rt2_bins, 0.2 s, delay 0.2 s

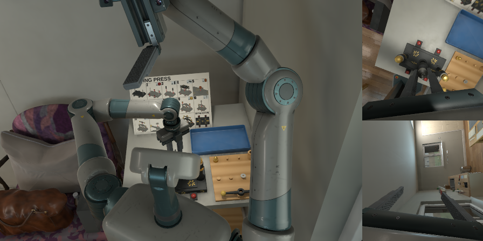R -2 -6 1904, -93 -35 9, 1 -25 -97, 128. L 504 277 1041, 0 0 -100, 90 -45 0, 31. Base. Camera -316 -307 2119, 63 41 -66, 49 -87 -7

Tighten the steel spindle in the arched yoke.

0 128 128 128 128 128 128 0 129 128 128 128 128 42 255 128 128 128
